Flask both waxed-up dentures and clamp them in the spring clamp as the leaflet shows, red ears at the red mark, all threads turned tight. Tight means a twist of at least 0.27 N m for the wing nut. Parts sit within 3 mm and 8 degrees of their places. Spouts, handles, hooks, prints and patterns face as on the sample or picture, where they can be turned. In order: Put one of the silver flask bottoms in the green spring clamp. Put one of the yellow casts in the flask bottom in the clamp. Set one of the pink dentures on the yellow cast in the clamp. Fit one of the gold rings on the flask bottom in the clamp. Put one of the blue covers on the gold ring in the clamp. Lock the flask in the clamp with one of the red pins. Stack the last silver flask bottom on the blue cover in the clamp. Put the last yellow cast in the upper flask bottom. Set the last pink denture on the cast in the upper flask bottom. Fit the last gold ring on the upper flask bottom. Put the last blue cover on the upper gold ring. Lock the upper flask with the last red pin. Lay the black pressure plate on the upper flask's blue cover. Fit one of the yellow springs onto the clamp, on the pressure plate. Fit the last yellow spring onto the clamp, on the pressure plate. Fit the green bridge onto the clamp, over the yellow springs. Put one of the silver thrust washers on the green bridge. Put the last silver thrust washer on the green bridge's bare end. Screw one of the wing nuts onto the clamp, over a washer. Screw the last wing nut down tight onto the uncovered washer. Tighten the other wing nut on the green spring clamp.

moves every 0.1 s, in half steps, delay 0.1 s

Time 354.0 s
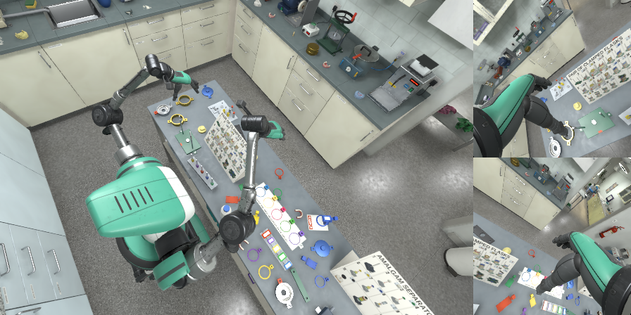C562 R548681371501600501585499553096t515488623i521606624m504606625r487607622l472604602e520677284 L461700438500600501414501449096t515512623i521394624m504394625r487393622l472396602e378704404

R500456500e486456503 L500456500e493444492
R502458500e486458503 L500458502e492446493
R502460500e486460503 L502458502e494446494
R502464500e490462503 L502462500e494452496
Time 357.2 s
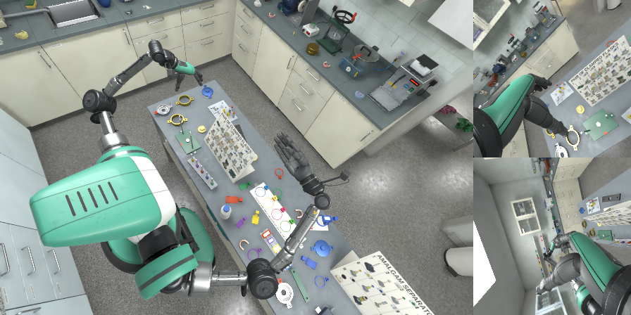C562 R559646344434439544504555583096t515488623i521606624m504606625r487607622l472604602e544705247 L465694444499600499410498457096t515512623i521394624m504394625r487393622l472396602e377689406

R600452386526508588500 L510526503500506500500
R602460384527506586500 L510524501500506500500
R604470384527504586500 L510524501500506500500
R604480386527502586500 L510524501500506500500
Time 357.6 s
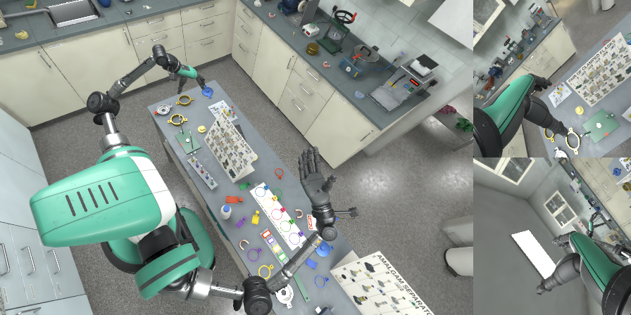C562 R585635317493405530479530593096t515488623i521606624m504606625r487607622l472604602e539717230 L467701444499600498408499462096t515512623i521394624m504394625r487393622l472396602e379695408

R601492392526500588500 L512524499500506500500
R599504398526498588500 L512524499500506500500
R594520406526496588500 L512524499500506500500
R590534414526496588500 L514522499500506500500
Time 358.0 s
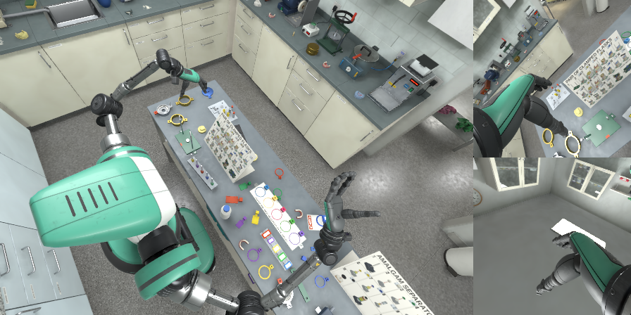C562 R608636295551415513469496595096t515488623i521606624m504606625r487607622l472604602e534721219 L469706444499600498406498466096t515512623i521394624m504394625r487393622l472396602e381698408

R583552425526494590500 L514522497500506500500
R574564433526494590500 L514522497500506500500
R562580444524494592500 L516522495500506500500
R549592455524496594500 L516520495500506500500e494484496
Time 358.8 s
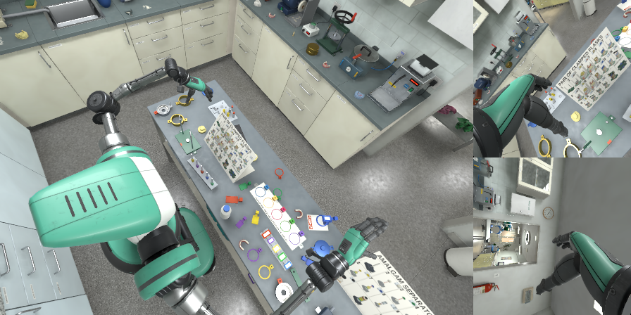C562 R629675275598520506506445583096t515488623i521606624m504606625r487607622l472604602e526716203 L475715442499600498403498475096t515512623i521394624m504394625r487393622l472396602e380694408

R445632486509500603500 L519520491500508500500e502478498
R425630489505500603500 L519520489500508498500e504478498
R407614488500500600500 L519516491502506498500e504480498
R397602487496500594500 L517518491502506498500
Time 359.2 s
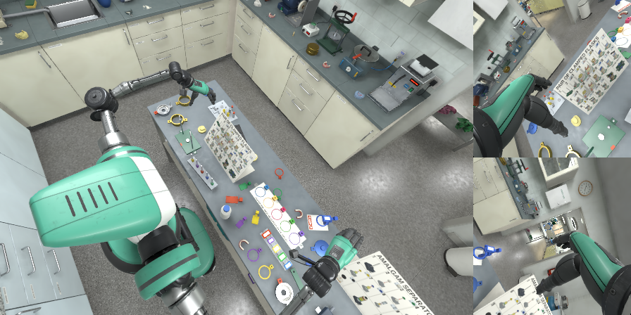C562 R612707272553584508547463580096t515488623i521606624m504606625r487607622l472604602e521707195 L480719440499600500402499480096t515512623i521394624m504394625r487393622l472396602e380687407

R399576485493500580500 L516514493500506498500
R409556484490500565500 L512510493500506500500
R427536485491500550500 L508506495
R447522487492500536500 L506504496
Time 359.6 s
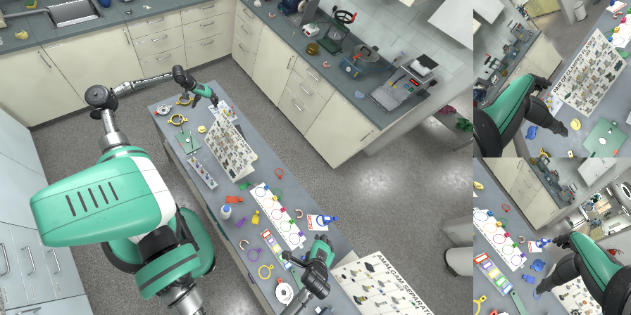C562 R592720269508600502558494581096t515488623i521606624m504606625r487607622l472604602e519705194 L483722439499600500401499484096t515512623i521394624m504394625r487393622l472396602e381684407

R472512492495498520500 L504504498
R490504497
R500500500
hold
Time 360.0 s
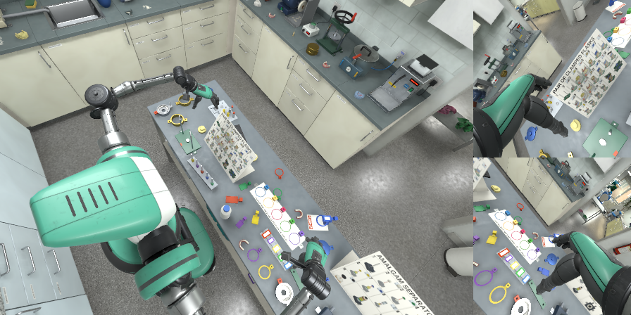C562 R588722268499600500558501582096t515488623i521606624m504606625r487607622l472604602e519705194 L483722439499600500401499484096t515512623i521394624m504394625r487393622l472396602e382684407

hold
L496498502
L488500505
L479502511500498498500
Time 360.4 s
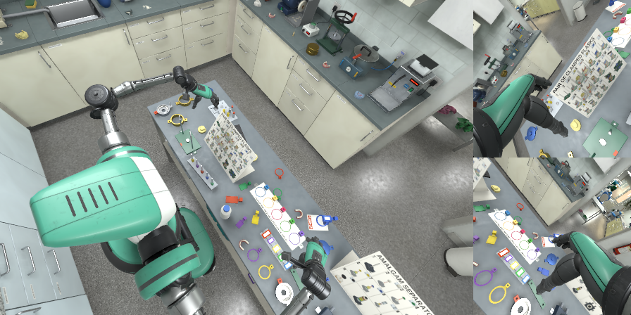C562 R588722268500600500558501582096t515488623i521606624m504606625r487607622l472604602e519705194 L482722439499600500401499484096t515512623i521394624m504394625r487393622l472396602e381686407

L477506513
L481508511
L492510503e515588509
L504510496e531588510
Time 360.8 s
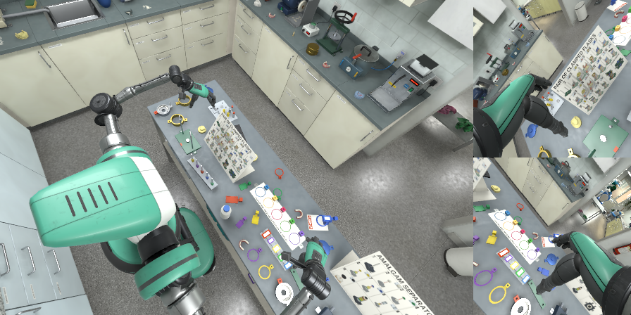C562 R588722268500600500558500582096t515488623i521606624m504606625r487607622l472604602e519705194 L479724441501600500401501483096t515512623i521394624m504394625r487393622l472396602e381702409

L517506487500502502500e542578509
L525500484500504502500e550562509
L525494486500504500500e544542507
L517496489e530526504
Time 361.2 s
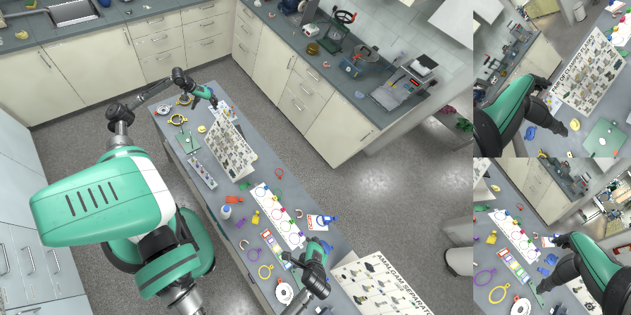C562 R588722268500600500558501582096t515488623i521606624m504606625r487607622l472604602e519705194 L483724439500600500401500485096t515512623i521394624m504394625r487393622l472396602e390715411

L506496494502502500500
hold
hold
hold
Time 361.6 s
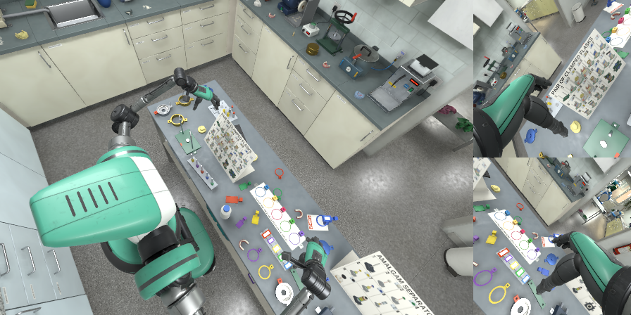C562 R588722268500600500558501582096t515488623i521606624m504606625r487607622l472604602e519705194 L484724438500600501401500486096t515512623i521394624m504394625r487393622l472396602e392717411

hold
Lr500501500
Li501500500m501500500r500518501l500505503
Li502500500r501548490l503533506
Li502500500m502500500r502562461l507560489
Lr502543450l507557460
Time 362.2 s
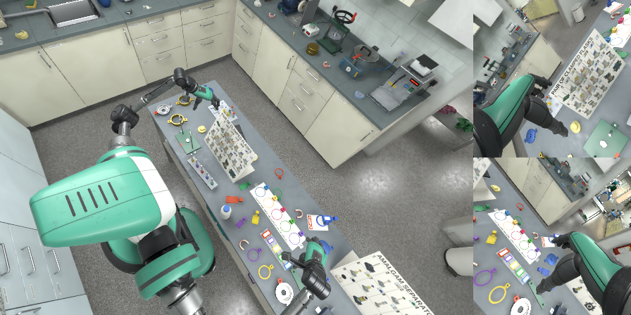C562 R588722268500600500558501582096t515488623i521606624m504606625r487607622l472604602e519705194 L484724438500600501401500486096t515512623i523395624m505394625r488444609l476432607e392717411

Lr501517459l502528455
hold
Lr501500494l500498489
Lr501500498
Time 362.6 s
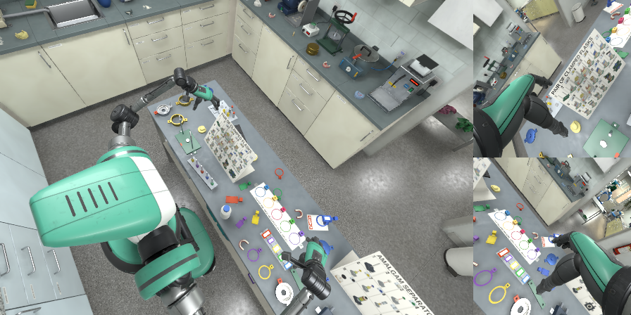C562 R588722268500600500558501582096t515488623i521606624m504606625r487607622l472604602e519705194 L484724438500600501401500486096t515512623i523394624m506394625r490460568l478460562e392717411

Lr500500498 B502506507
B505518521
B509533538
B512546552
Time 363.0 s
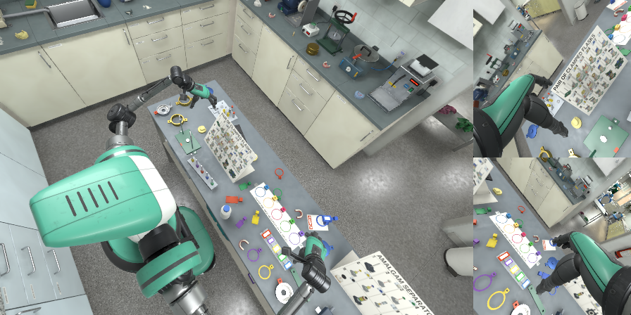C562 R588722276499600501555500584096t515488623i521606624m504606625r487607622l472604602e521705199 L478722442500600502402500482096t515512623i523394624m506394625r490460566l478461560e388717413

B514555562
L493506514 B515561569
B515562571
B514559568
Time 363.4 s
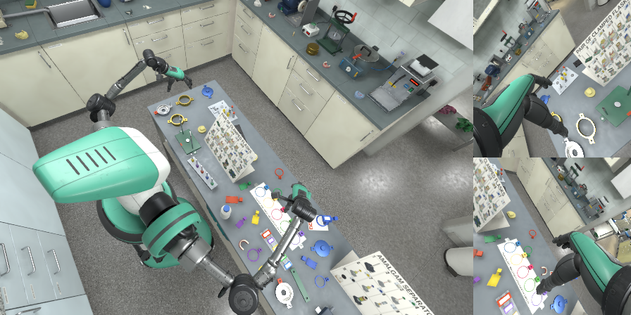C562 R580722329500600499539501592096t515488623i521606624m504606625r487607622l472604602e528705235 L441724473500600501406500465096t515512623i523394624m506394625r490460566l478461560e362717424

B512552561
B510543550
B508531536
B505516519
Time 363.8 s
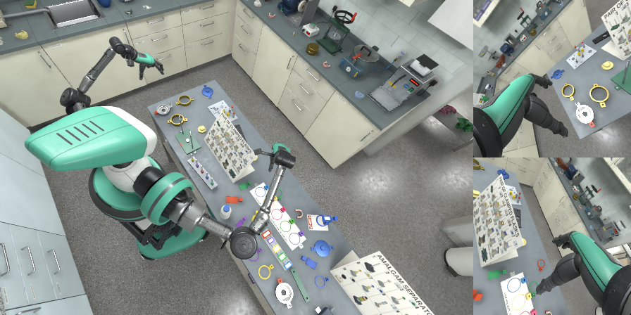C562 R562721375500600499522501598096t515488623i521606624m504606625r487607622l472604602e529705279 L401724492500600500414500449096t515512623i523394624m506394625r490460566l478461560e328717430

hold
hold
hold
hold
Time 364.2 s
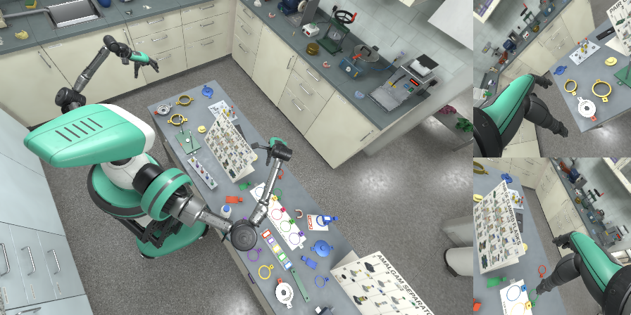C562 R563722375500600500521500598096t515488623i521606624m504606625r487607622l472604602e529705281 L401723491500600501415500448096t515512623i523394624m506394625r490460566l478461560e326717430

hold
hold
hold
hold
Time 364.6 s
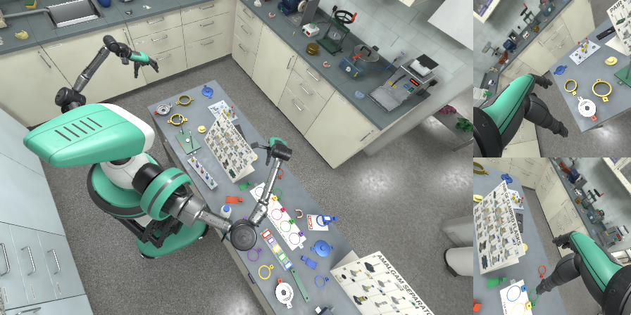C562 R562722376500600499521501598096t515488623i521606624m504606625r487607622l472604602e529705281 L399724492500600501415500448096t515512623i523394624m506394625r490460566l478461560e326717430

hold
hold
L504518500500504500500t500497501i500502501m500503500
L508542499502510500500t500495502i500505502l501500499
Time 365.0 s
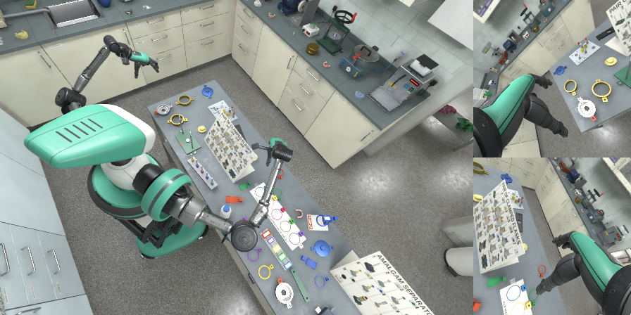C562 R563722376500600500521500598096t515488623i521606624m504606625r487607622l472604602e529705281 L400725491500600501414500449096t515512623i523395624m506394625r490460566l478461560e326717430

L518572495504518502500t500498501i500502501m500502500
L524594494506524504500
L527614492508528505500
L524624494508530503500
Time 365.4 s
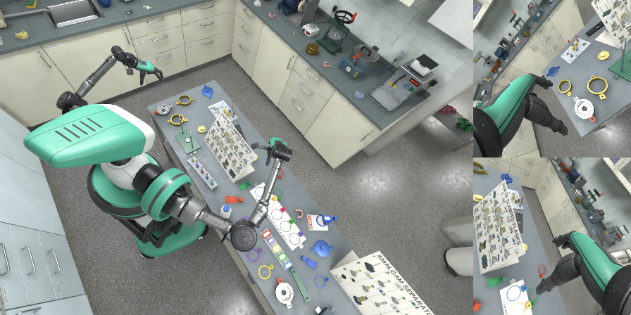C562 R563722376500600499521501598096t515488623i521606624m504606625r487607622l472604602e529705281 L404740491498600504408500460096t515510624i523398625m506396625r490460566l479461559e326722428

L518630493508530501500
L514630495508530501500
L508626497510530503500
L504616498508526503500
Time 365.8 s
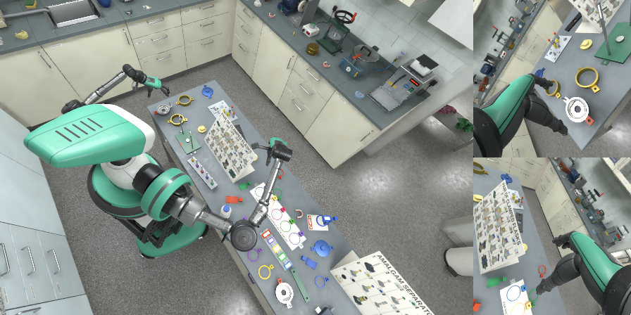C562 R562722376500600499521501598096t515488623i521606624m504606625r487607622l472604602e529705281 L408767490499599510402500481096t515510624i523398625m506396625r490460566l479461559e327731424

L500598498506520500500
L500578498504514500500
L498554500
L498536500
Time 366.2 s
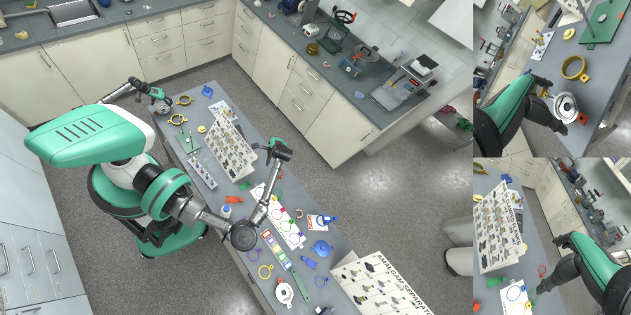C562 R563722376500600499521501598096t515488623i521606624m504606625r487607622l472604602e529705281 L408786490499599514400500494096t515510624i523398625m506396625r490460566l479461559e330739421

L500516500
hold
hold
hold
hold
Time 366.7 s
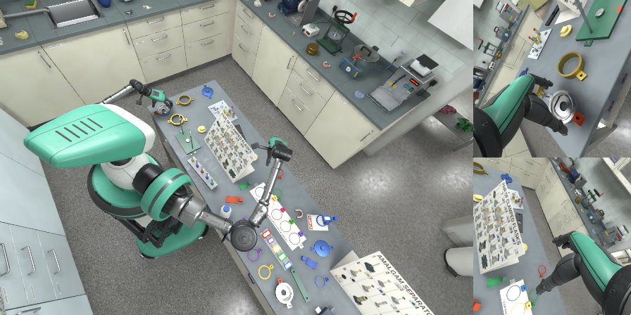C562 R563722376500600499521501598096t515488623i521606624m504606625r487607622l472604602e529705281 L408789490499599514400500494096t515510624i523398625m506396625r490460566l479461559e331740421

hold
hold
L498498502
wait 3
L500512502500502498500
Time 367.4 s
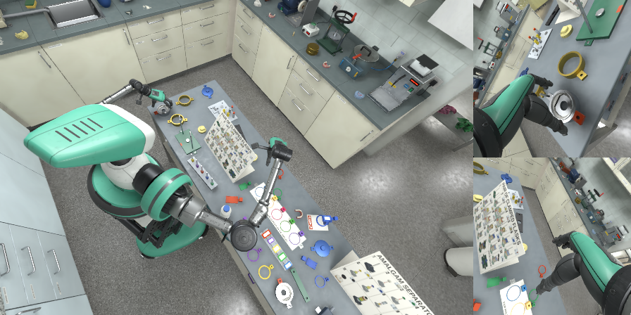C562 R563722376500600499521501598096t515488623i521606624m504606625r487607622l472604602e529705281 L408789490499599514400500494096t515510624i523398625m506396625r490460566l479461559e331740421

L498524504
L498532504
L500532502
L502528500
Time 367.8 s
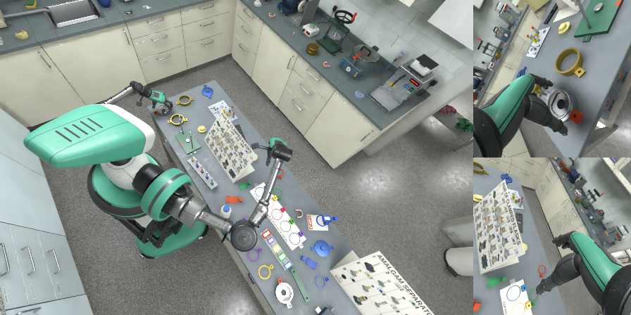C562 R563722376500600499521501598096t515488623i521606624m504606625r487607622l472604602e529705281 L407795491500599514400501495096t515510624i523398625m506396625r490460566l479461559e332742420

L500520500
L498510500
hold
hold
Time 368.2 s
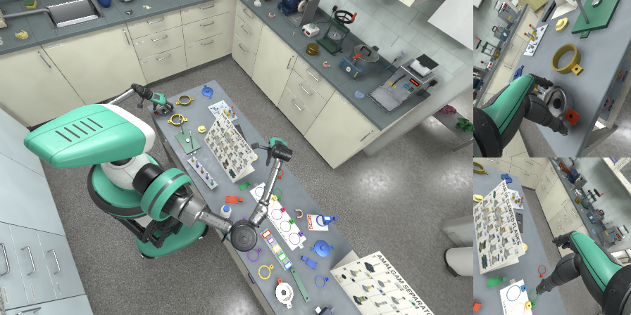C562 R563722376500600499521501598096t515488623i521606624m504606625r487607622l472604602e529705281 L407797491500599514400501495096t515510624i523398625m506396625r490460566l479461559e333743420

Lt500496501i501501500m500503500
Lt500494501i501503500m500505500
Li500502500m500505500
Lt500497500i500495499m500505500
Lt500501500m500505500
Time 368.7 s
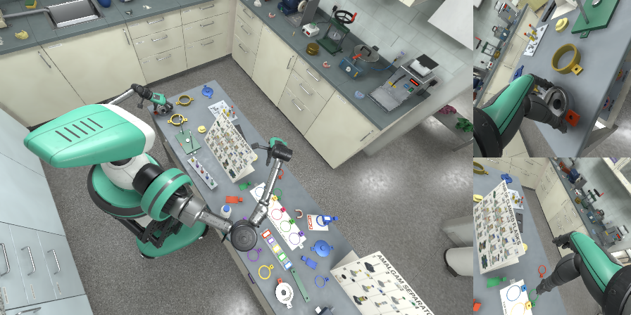C562 R563722376500600499521501598096t515488623i521606624m504606625r487607622l472604602e529705281 L407797491500599514400501495088t515505624i523403627m506401625r490460566l479461559e333743420

Lt500503500m500505500
Lm500505500
Lm500501500
Lt500493502i500502501m500503500r500499499l500500499
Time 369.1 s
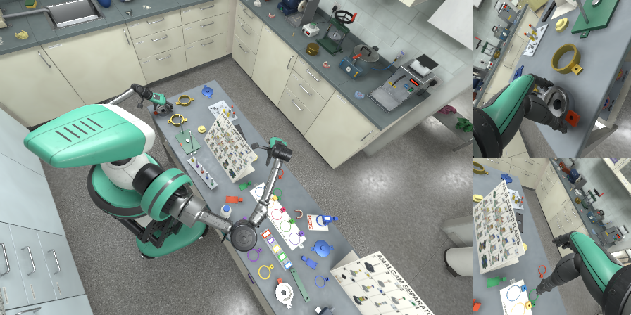C562 R563722376500600499521501598096t515488623i521606624m504606625r487607622l472604602e529705281 L407797491500599514400501495089t515507625i524399626m506406625r490460566l479461559e333743420

Lt500483503i500507502m500507500r500500497l500500497
Lt500477502i499509502m500510499
Lt500481502m500511499r500500497l501500497
Li500505501m500513499r500500497
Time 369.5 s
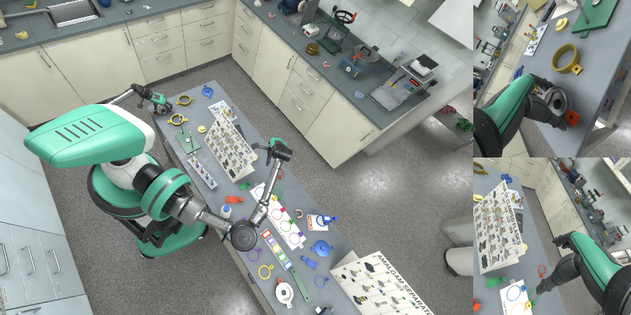C562 R563722376500600500521501598096t515488623i521606624m504606625r487607622l472604602e529705281 L407797491500599514400501495081t515501626i523404627m506406625r490460564l479461557e333743420

Li500505501m500514499l501499498
Lr500500497l500499498
Lt499484501l500500498
Lr500499497l500500498
L500496498
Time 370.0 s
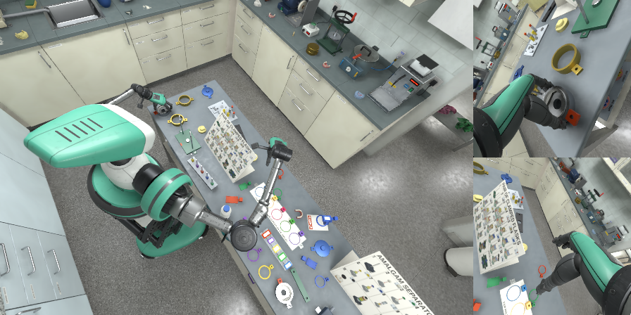C562 R563722376500600499521501598096t515488623i521606624m504606625r487607622l472604602e529705281 L407797491500599514400501495079t516500626i523405627m506407625r490460559l479460553e333743420

L502480496
L503456488i500505501r500499499l500499499
L504426468
L508404444
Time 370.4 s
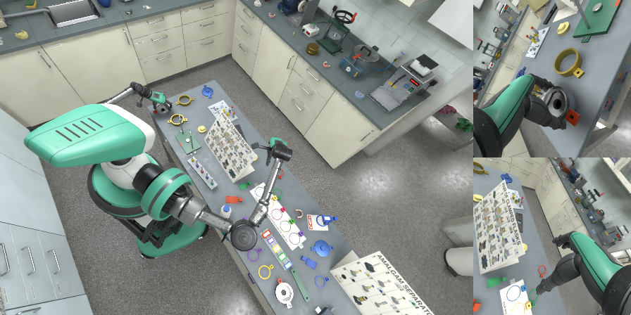C562 R563722376500600499521501598096t515488623i521606624m504606625r487607622l472604602e529705281 L408792489500599514400501495079t515500626i523405627m506407625r490459557l478459552e331742420

L509392428r500499499l500499499
L511386421
L512386415
L514388415r499499499
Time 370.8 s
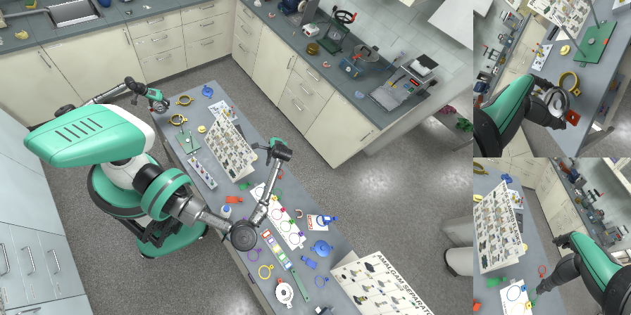C562 R562722376500600499521501598096t515488623i521606624m504606625r487607622l472604602e529705281 L410770474500599515400501495079t515500626i524405627m506407625r490458556l478458551e322732417

L519390415
L528392414
L544398413
L559410418498502500500
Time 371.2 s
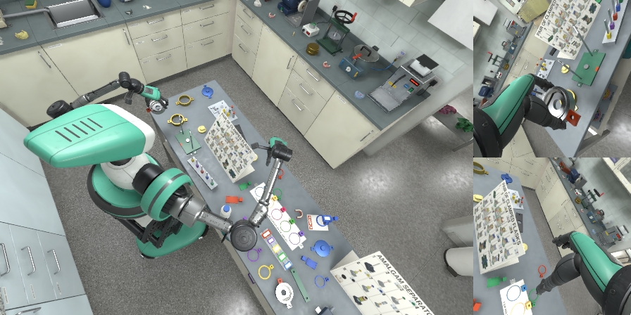C562 R562722376500600499521501598096t515488623i521606624m504606625r487607622l472604602e529705281 L414748456500599515400501495079t515500626i524405627m506407625r490457556l478458551e317726417

L556440439e511410547
L546468463e526464538
L544484475e544534535
L546484477e556562536
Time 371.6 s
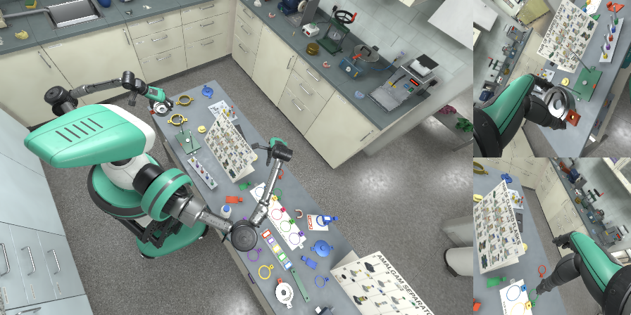C562 R563722376500600499521501598096t515488623i521606624m504606625r487607622l472604602e529705281 L425738445500599514400500496079t515500626i524405627m506407625r490457556l478458551e320712426

L548486475498500498500
L570498468
L601516460
L607548461
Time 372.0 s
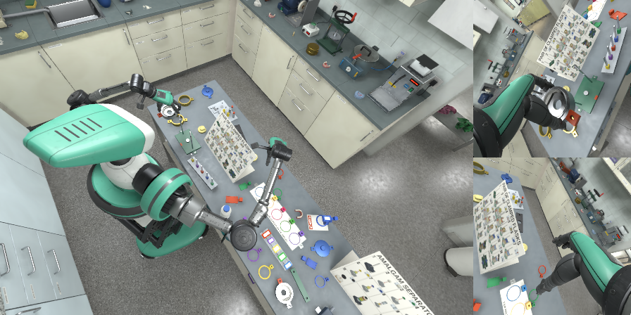C562 R562722376500600499521501598096t515488623i521606624m504606625r487607622l472604602e529705281 L441738438500599513400501496079t515500626i524405628m506407625r489457556l478458551e342727436

L590584468
L555614480
L523630489500502498500
L502634496
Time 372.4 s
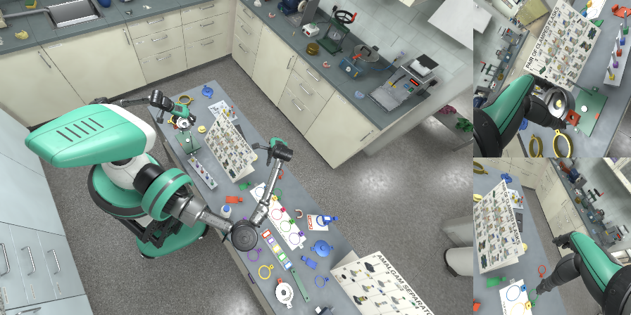C562 R563722376500600499521501598096t515488623i521606624m504606625r487607622l472604602e529705281 L454755433500599513400501496079t515500626i524405627m506407625r489457556l478458551e352736436

L496632498
L496616500
L498594500
L498566500
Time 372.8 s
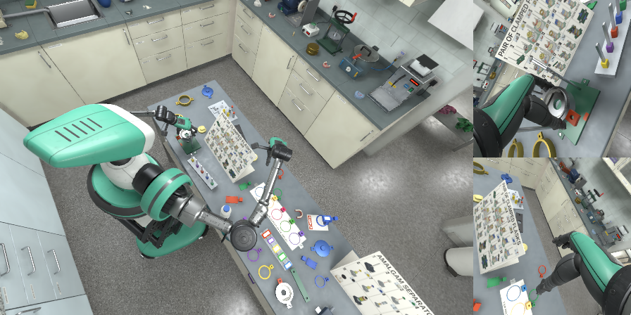C562 R562722376500600499521501598096t515488623i521606624m504606625r487607622l472604602e529705281 L454780433501599513400501497079t515500626i524405628m506407625r489457556l478458551e347743429

L496542500
L496520500
L498508500
hold
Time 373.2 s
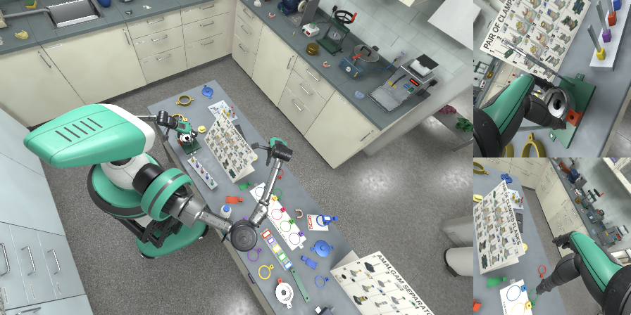C562 R563722376500600499521501598096t515488623i521606624m504606625r487607622l472604602e529705281 L454789433501599513400501497079t515500626i524405628m506407625r489457556l478458551e345745426

hold
hold
L500498500
L500502500500500502500
L500508500498500502500
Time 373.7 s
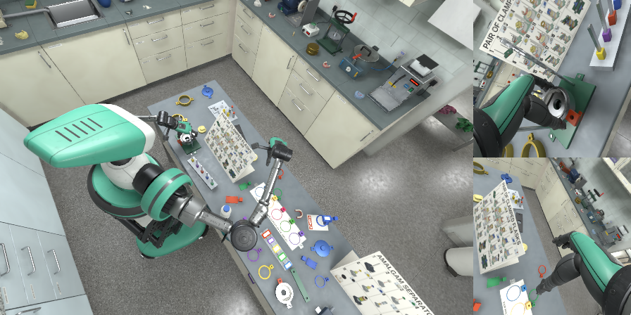C562 R563722376500600499521501598096t515488623i521606624m504606625r487607622l472604602e529705281 L454789433501599513400501497079t515500626i524405628m506407625r489457556l478458551e345746426

L500510500
L500510500498500500500
L500510500
L500510500
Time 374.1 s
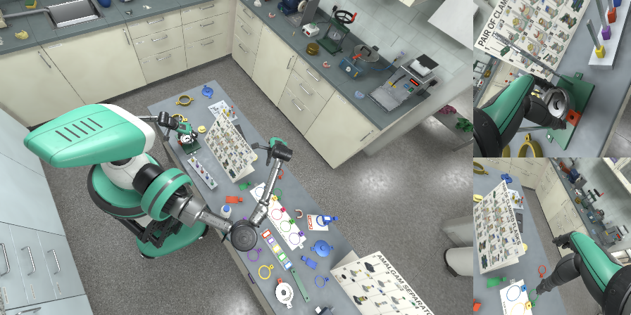C562 R563722376500600499521501598096t515488623i521606624m504606625r487607622l472604602e529705281 L454792433500599511400501497079t515500626i524405627m506407625r489457556l478458551e346746425

L500510500
L500510500
L500508500
Lt498484501m501513499
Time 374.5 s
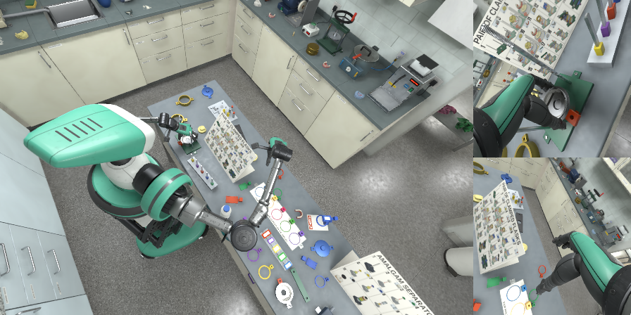C562 R563722376500600499521501598096t515488623i521606624m504606625r487607622l472604602e529705281 L454794433500599511400501497079t515500626i524405627m506407625r489457556l478458551e346747425

hold
hold
L500500500500500502500t500491501i500502500m500507500
Lt501499500i499500500m500501500
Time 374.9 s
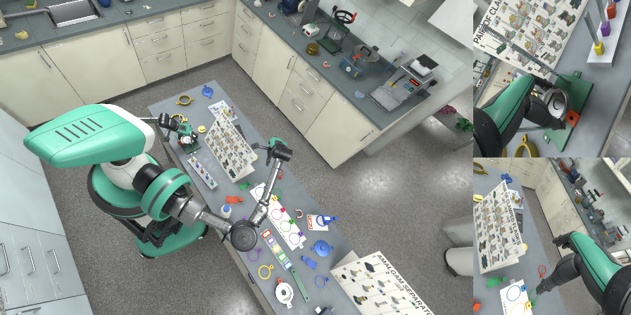C562 R563722376500600499521501598096t515488623i521606624m504606625r487607622l472604602e529705281 L454794433501599511400501497079t514501626i524406628m507407625r489457556l478458551e346747425

Lt501501500i500499500m500499500
Lt500501500i500498500m500498500
Lt500501500m500498500
hold
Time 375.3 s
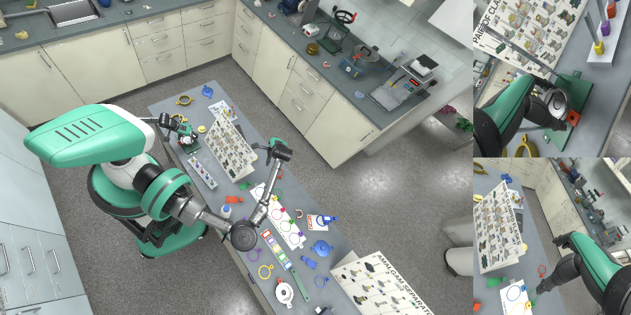C562 R563722376500600499521501598096t515488623i521606624m504606625r487607622l472604602e529705281 L454794433500599511400500497084t515504625i524404627m506405625r489457556l478458551e346747425

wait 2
Li500499500
Li500498499
hold
Li500499500
Li500501500
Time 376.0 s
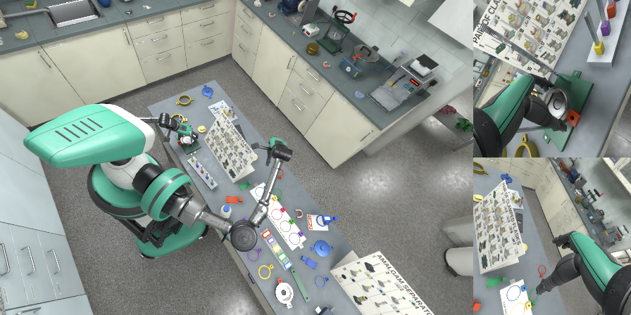C562 R563722376500600499521501598096t515488623i521606624m504606625r487607622l472604602e529705281 L454794433500599511400500497085t515504625i524403627m506405625r489457556l478458551e346747425

Li500503501
Li500504501
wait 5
Li500502500
hold
Lt499500500
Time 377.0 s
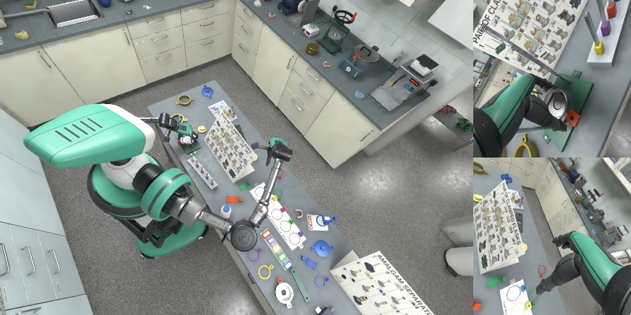C562 R563722376500600499521501598096t515488623i521606624m504606625r487607622l472604602e529705281 L454794433500599511400500497084t515504625i524406628m506405625r489457556l478458551e346747425

hold
hold
Lt500499500
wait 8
Lt501500500
hold
hold
hold
Lt499500500
hold
hold
Li500502500
hold
Li500503501
Li500504501
Li499505501
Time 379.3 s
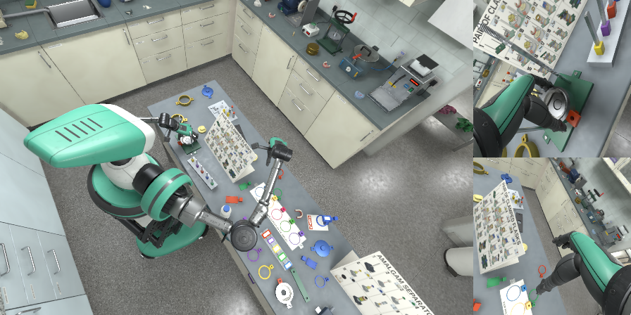C562 R563722376500600499521501598096t515488623i521606624m504606625r487607622l472604602e529705281 L454794433500599511400500497084t515504625i524407628m506405625r489457556l478458551e346747425

L498500500
Lt500499500
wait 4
L498490500t501500501i500505501
L498468500
L502438500502506500500
